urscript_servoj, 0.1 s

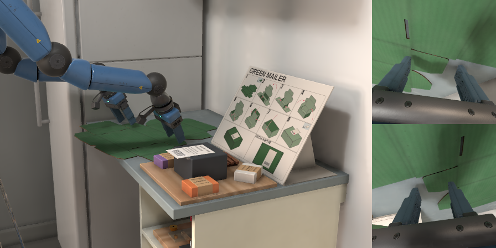R joints -1 30 49 17 -54 -16, 694 -150 879, 43 24 -87, -22 96 16, 50. L joints -7 14 72 -5 -58 23, 622 164 866, 48 2 -88, -22 97 -10, 80. Torso joints 798. Base. Camera 59 -1571 1350, 41 87 -27, 90 -43 0
servoj([-0.0212, 0.5322, 0.8501, 0.2919, -0.9462, -0.2853]) # right
rq_move(119) # right
servoj([-0.1260, 0.2515, 1.2513, -0.0885, -1.0135, 0.4043]) # left
rq_move(38) # left
set_torso([0.798])
set_base([0.000, 0.000, 0.0000])

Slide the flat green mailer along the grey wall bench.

servoj([-0.0218, 0.5582, 0.7584, 0.3052, -0.8819, -0.3101]) # right
servoj([-0.1250, 0.2614, 1.2051, -0.0885, -0.9779, 0.4058]) # left
